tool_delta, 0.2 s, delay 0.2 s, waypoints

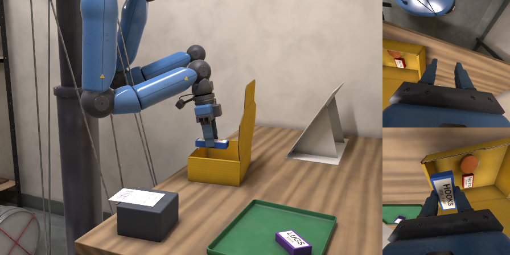R 70 327 1212, 20 98 -6, 28 0 96, 41. L 57 291 1530, 17 98 -4, 28 -1 96, 44. Base. Camera 454, 0 23 97, 100 -1 0

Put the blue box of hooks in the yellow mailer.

R489607502499500498498 L501500500500500499500 B500501500
